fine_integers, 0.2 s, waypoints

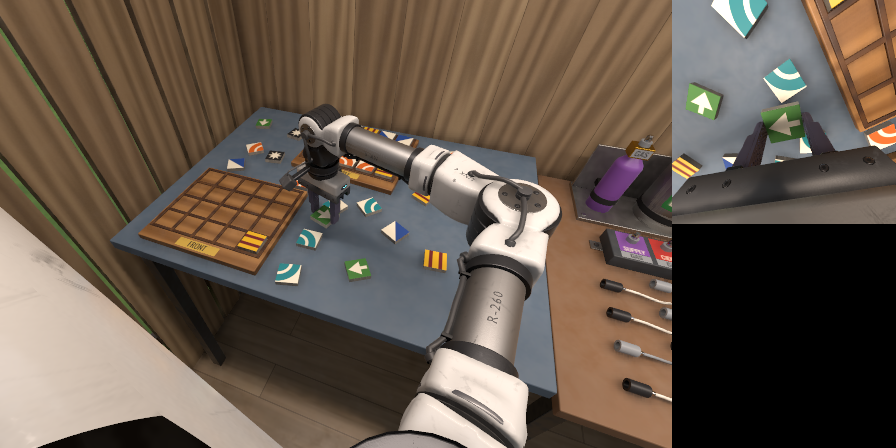R 684 373 72, 1 0 -100, 10 99 0, 49. Base. Head 34 46. Camera 237 45 604, 58 38 -72, 55 -83 0
68428,37277,7177,1583,31271,-22,4914,0,0,0,5856,8002

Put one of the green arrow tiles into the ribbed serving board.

65223,42471,7177,81,31310,-14,3933,0,1,0,5856,8002
